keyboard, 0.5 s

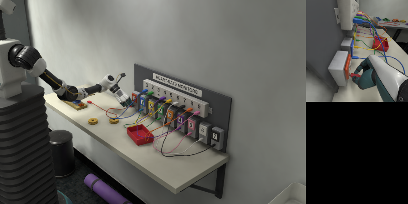R -134 912 1999, 47 84 26, 48 1 -88, 0, tips 15 37 123, 16 57 125, 7 45 62, -10 43 56, -22 42 51. Base. Camera 1829, 0 41 91, 100 -1 0

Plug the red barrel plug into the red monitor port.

> d1 w1 e1
